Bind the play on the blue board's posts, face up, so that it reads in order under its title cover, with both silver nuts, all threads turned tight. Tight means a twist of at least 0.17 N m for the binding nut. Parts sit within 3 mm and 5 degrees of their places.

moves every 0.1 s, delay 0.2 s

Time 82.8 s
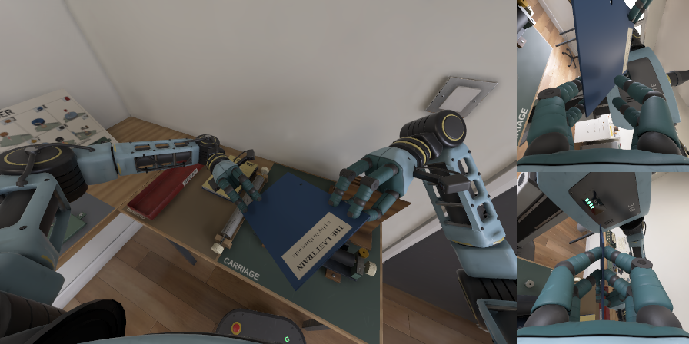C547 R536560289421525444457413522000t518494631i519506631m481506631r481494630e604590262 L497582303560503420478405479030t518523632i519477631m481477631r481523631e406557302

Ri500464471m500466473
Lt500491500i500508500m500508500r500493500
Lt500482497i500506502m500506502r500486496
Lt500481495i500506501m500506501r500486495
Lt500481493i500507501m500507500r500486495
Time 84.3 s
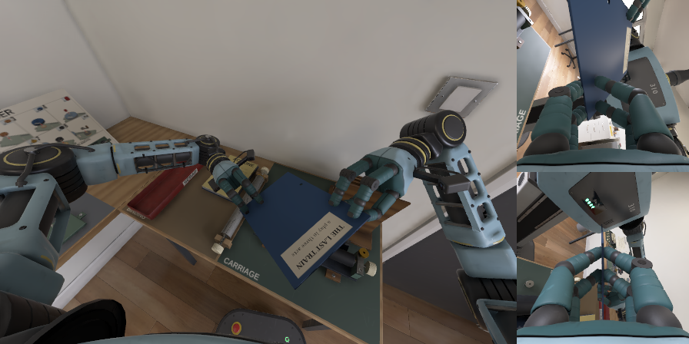C547 R536560289421525444457412521000t518494631i519506631m481506631r481494630e604590262 L497581303560503420477405480000t519496625i519484634m481486633r481496621e406557302

Rt500518490i500471480m500473482r500524486
Rt500506497i500489495m500490495r500509496
Rt500499500i500501500m500501500r500499500
Rt500497500i500503500m500503500r500497500
Rt500496500i500505500m500505500r500496500
Rt500491499i500511499m500511499r500490499
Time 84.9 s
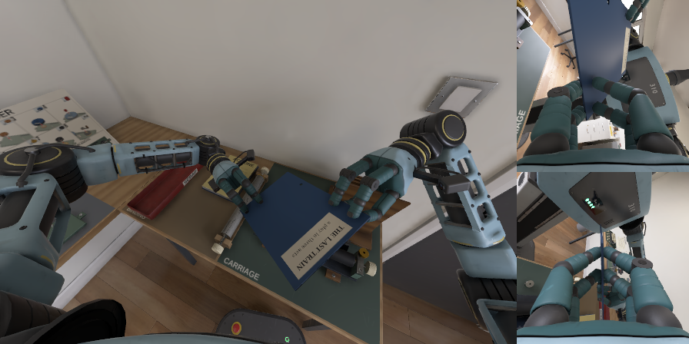C547 R536560289421525444457412521000t518492631i519507631m481507631r481491631e604590262 L497581303560502420477405480000t519493623i519482634m481484634r481493618e406558302

Rt500491499i500509500m500509500r500490499
Rt500492499r500490499
Rr500495500
Rt500497500r500501501
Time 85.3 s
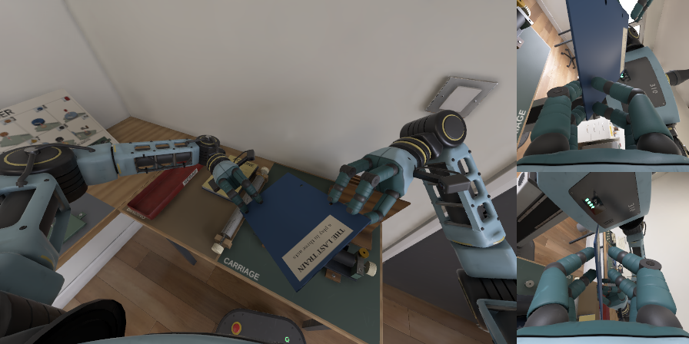C547 R536560289421525444457412521018t518481631i519516631m481516631r481482630e604590262 L497581303560503420477405480000t519492622i519482635m481484634r481493618e406557302

R501499500t500505499i500492498m500493498r500507499
R507497504t500513496i500482493m500483493r500518494
R514495509t500520493i500473486m500474487r500527488
R521492514500501500500i500479488
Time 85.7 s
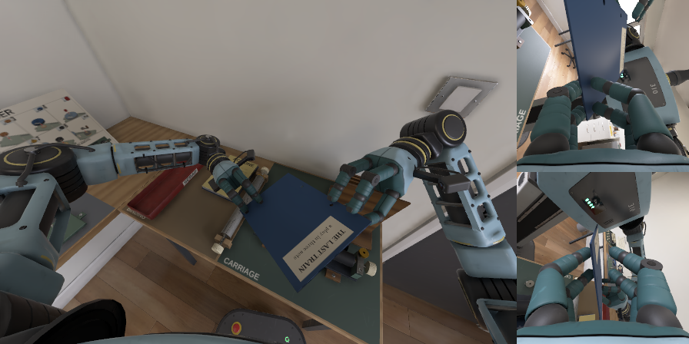C547 R536560289421525444457412521018t518480630i519514630m481514630r481481631e604590262 L497581303560503420477405480000t519492622i519481635m481484634r481493618e406557302

R526490516500504501500t500507498i500491496m500491496r500514494 L499501499500499501500t498506505r500501503
R533486516500512502500t500503500i500497499m500496499r500507497 L495507506500496503500t497510507r500502504
R537485515499521503500t500500501i500500501m500499501r500503499 L491513514499491506500t496513508
R531494507501526502500t500499501i500500501m500503503r500500501 L489519522497483509500i500508497r500498500e486500490
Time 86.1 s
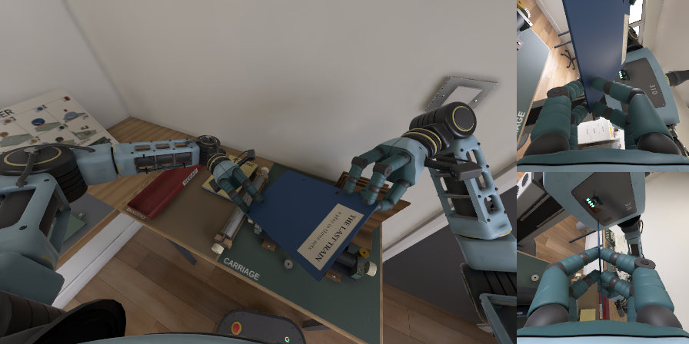C547 R543558295420525446458412523000t518489628i519503626m481504626r481490628e604588263 L498581303561502421477405480000t519495624i519483634m481485634r481494619e406557302

R519506498503525501500t500493503i500515505m500515505r500491504 L489522526495475511500t499500500i500505498m500515494r500494498e478498484
R502523488509514500500r500492503 L488522528493469513500t502493496i500503499r500491495e472496478
R490535483513501500500 L488521528492465514500
R488536485514494500500e494515483 L489518527491464514500
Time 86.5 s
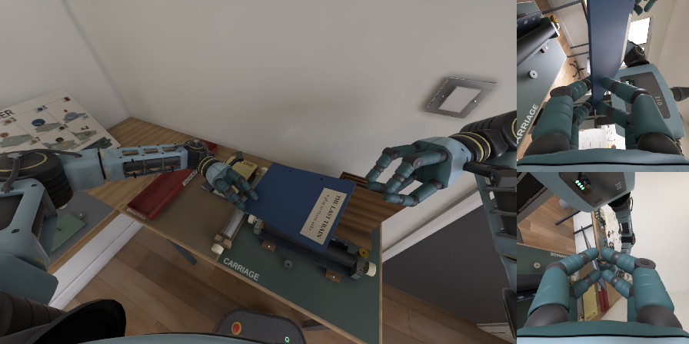C547 R552557298407523472468411532006t518486630i519508629m481509629r481488630e612586252 L494588311576506436492402481000t516503629i519488633m481486634r481496621e401558299

R492530489511492500500 L491516526491463514500r500497497
R497518494 L492514524490463513500t500498499r500495495
L494512523490462512500i500506498r500494494
R500502498501499499500 L494510523491462511500r500491492
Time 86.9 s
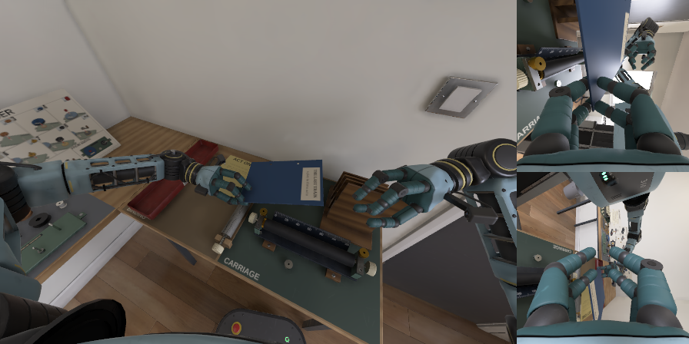C547 R549569293408527471468407517017t518483631i519516631m481517631r481484631e612592244 L492595322595516472514401493000t518499627i519486634m481486634r481495621e391556289

L493510523491462511500r500490492
L492510524491462509500
L491510526492461507500
L489512527493460505500
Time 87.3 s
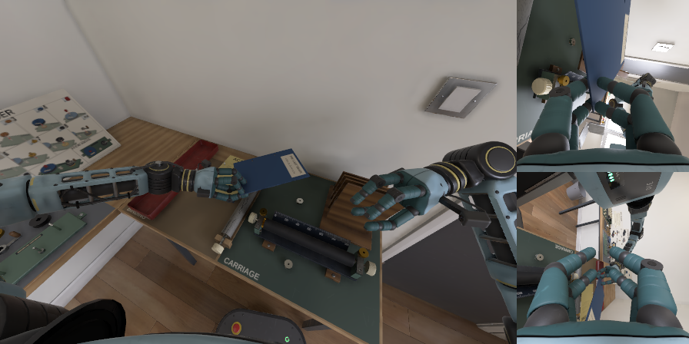C547 R549570293409528470467407515017t518483631i519517631m481517631r481483631e611593244 L489600332595528514526405515000t518500627i519486634m481486634r481495619e383555279

L485517529494460503500
L481525530496460501500
L478531529498461498500
R500500499 L481535523500465496500
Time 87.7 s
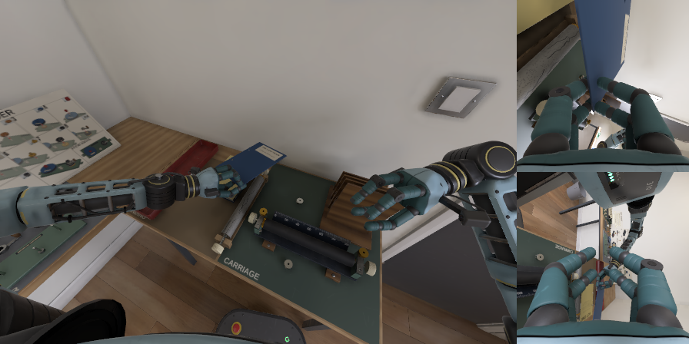C547 R549570293409528470467407515017t518483631i519517631m481517631r481483631e611593244 L484605343577536553519408535000t518500627i519486634m481486634r481495619e382556275

L485536516502472496500
L492533508502482498500
L497527502501491499500
L500517499
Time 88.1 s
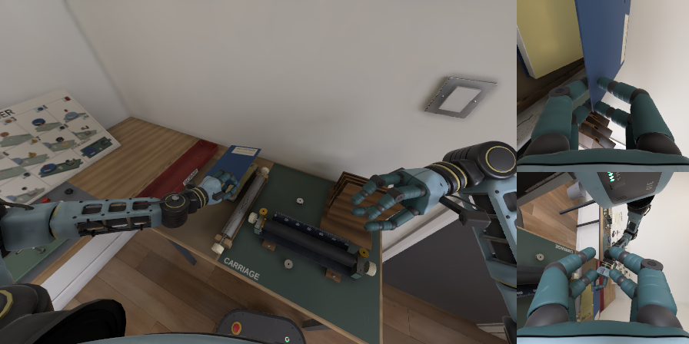C547 R549570293409528470467407515017t518483631i519517631m481517631r481483631e611593244 L477617351552534578501408540000t518500627i519486634m481486634r481495619e385566278

hold
hold
hold
L498501499500502500500
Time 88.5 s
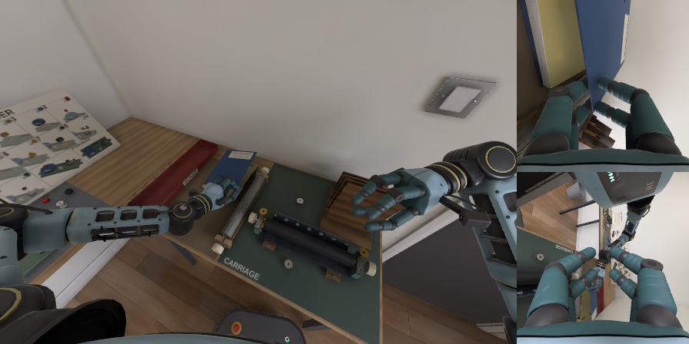C547 R549570293409528470467407515017t518483631i519517631m481517631r481483631e611593244 L476623352548534581499408539000t518500627i519486634m481486634r481495619e387571279

L495503499500504500500
L491506499499507500500
L488508498499509500500
L489509498499508501500
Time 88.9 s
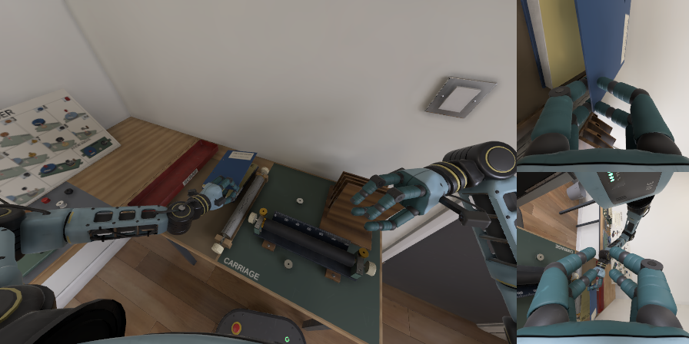C547 R549570293409528470467407515017t518483631i519517631m481517631r481483631e611593244 L476624352551534579500408540000t518500627i519486634m481486634r481495619e386570279

L493510498499506501500
hold
L499504499500501500500
L499500499
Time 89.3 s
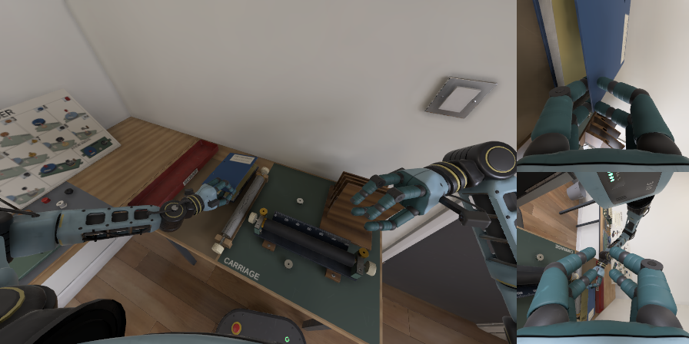C547 R549570293409528470467407515017t518483631i519517631m481517631r481483631e612593244 L473627351557536574504409541000t518500627i519486634m481486634r481495619e385569276

hold
hold
L499500500
L499502502
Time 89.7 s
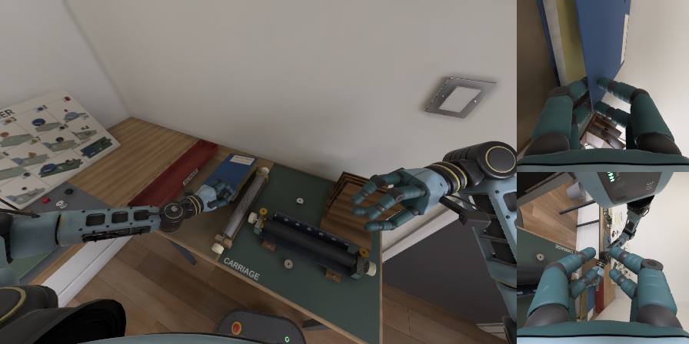C547 R549570293409528470467407515017t518483631i519517631m481517631r481483631e611593244 L472628351558536574504409541000t518500627i519486634m481486634r481495619e384570276

L498503503
L498503503
L498503503
L499503502
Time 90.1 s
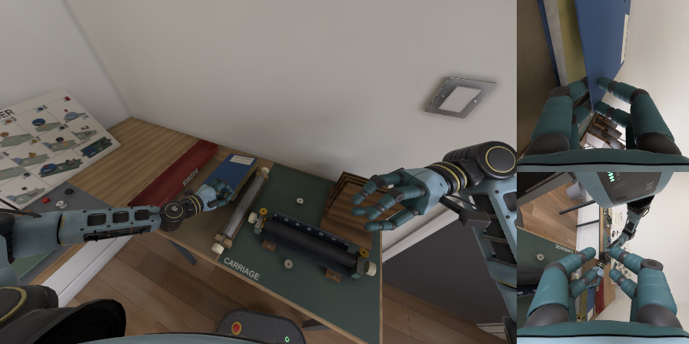C547 R549570293409528470467407515017t518483631i519517631m481517631r481483631e611593244 L472629352558536574504409541000t518500627i519486634m481486634r481495619e385570276

L500503501
L500502500
L500502499e501499503
L500502498
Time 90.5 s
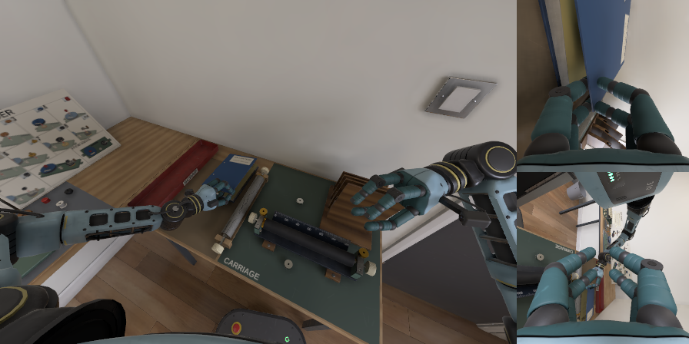C547 R549570293409528470467407515017t518483631i519517631m481517631r481483631e611593244 L472630353558536574504409541000t518500627i519486634m481486634r481495619e385571276

hold
L500501499
hold
hold
